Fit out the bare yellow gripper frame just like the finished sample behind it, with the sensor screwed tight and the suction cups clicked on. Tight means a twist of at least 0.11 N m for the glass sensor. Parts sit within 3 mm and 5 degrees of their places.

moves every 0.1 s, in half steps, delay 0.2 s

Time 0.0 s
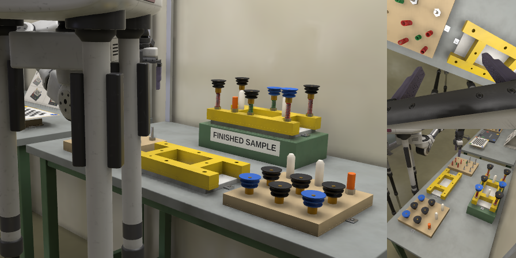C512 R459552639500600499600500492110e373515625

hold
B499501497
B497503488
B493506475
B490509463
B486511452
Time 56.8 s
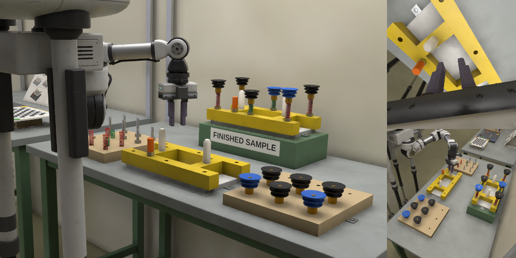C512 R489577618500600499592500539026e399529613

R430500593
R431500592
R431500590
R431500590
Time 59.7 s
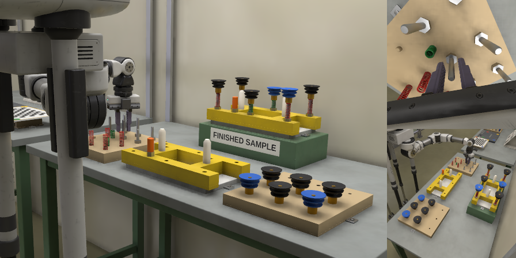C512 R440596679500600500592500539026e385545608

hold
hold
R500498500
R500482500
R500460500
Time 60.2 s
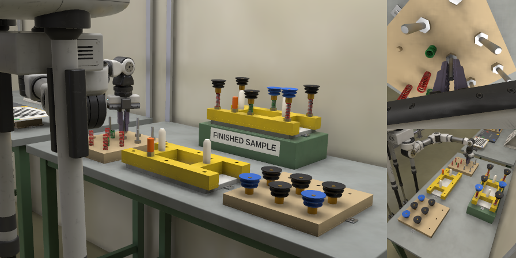C512 R440596679500600500592500539009e385545608

R503438497
R509426489
R532424468
R555434448
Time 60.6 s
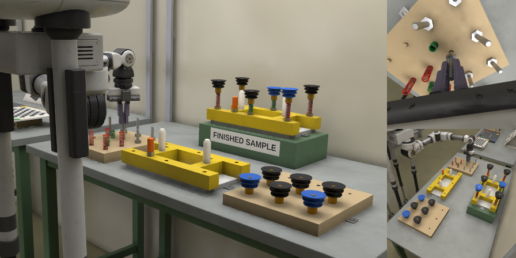C512 R441587679500600500592500539009e386541608

R570454433
R579474426
R582490422
R583500420
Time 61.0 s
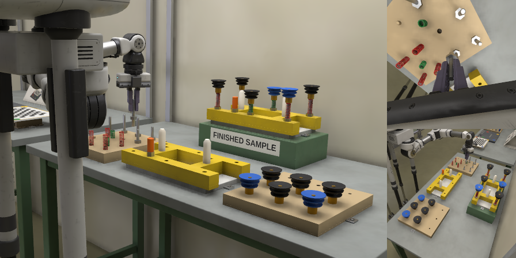C512 R452575668499600500592500539009e387534608

R581502421
R582502422
R584502422
R583504420
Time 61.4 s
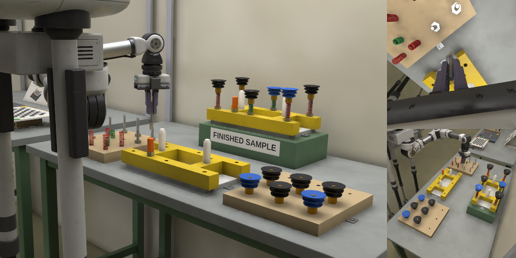C512 R472575649499600500592501539009e392531610

R581502421
R581502421
R581502421
R581502421
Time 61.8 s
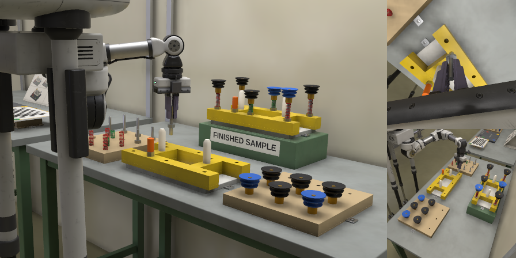C512 R487575635499600500592501539009e399530614

R584502422
R584502422
R581502421
R581502421
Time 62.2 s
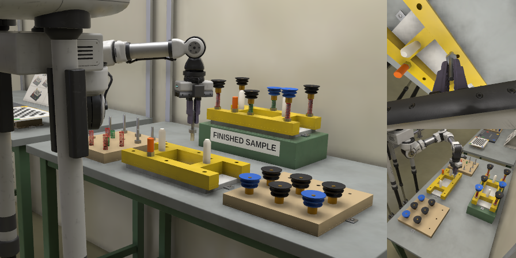C512 R505576619499600500592501539009e413527618

R581504421
R580508423
R575516429
R568522438
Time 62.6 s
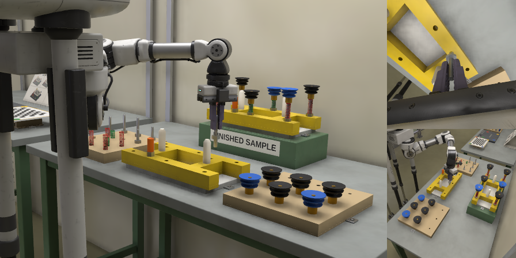C512 R522577603499600500592501539009e432525620

R546524455
R525522473
R511514490
R503506497
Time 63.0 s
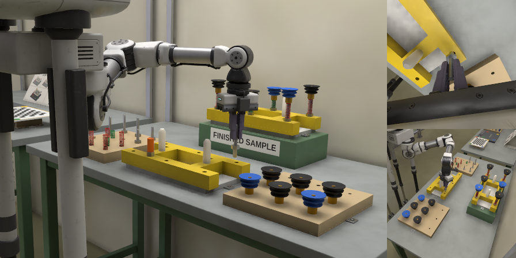C512 R535582591499600500592501539009e449525619

hold
hold
hold
hold
R500502500
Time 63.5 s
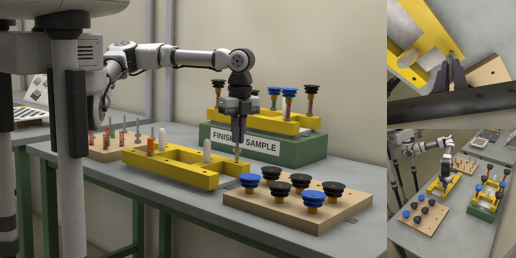C512 R535583591499600500592501539009e450526619

R500504500
R500510500
R500514500
R500524500
R500530500
